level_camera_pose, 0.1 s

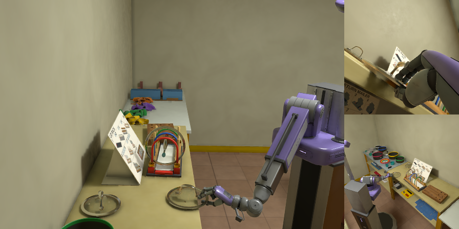R 157 808 1315, -82 49 29, -46 -87 16, 10, tips 15 40 120, 23 65 123, 7 64 122, -9 30 75, -17 31 66. Base. Camera 1659, 1 29 96, 100 -2 0
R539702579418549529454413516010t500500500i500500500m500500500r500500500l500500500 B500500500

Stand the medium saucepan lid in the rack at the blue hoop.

R539699579419550529452414517000t501504499i500496499m500497499r500499497l500499497
